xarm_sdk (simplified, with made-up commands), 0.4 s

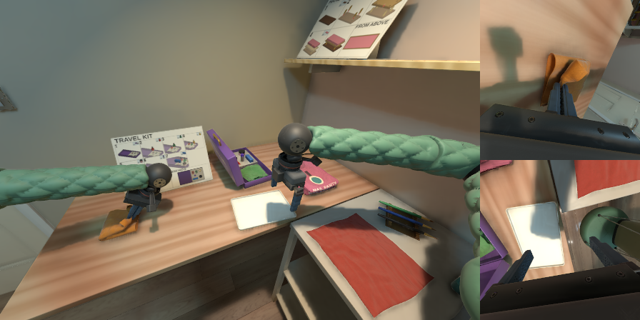R 520 -220 152, 0 0 -100, -98 -20 0, 110. L 611 336 35, -12 63 -77, -15 75 64, 3. Base. Camera 149 -14 548, 83 -13 -54, -15 -99 0
right.set_servo_cartesian([520.3, -219.5, 151.8, 180.0, 0.1, -78.4])
right.set_gripper_position(850)
left.set_servo_cartesian([610.8, 336.3, 35.4, 140.1, 0.1, -168.7])
left.set_gripper_position(24)
base.move(0.0, 0.0, 0.0)

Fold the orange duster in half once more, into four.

right.set_servo_cartesian([520.4, -219.5, 151.7, 180.0, 0.0, -78.4])
left.set_servo_cartesian([610.8, 336.3, 35.2, 140.1, 0.1, -168.7])
left.set_gripper_position(261)
base.move(-0.1, 0.0, 0.0)
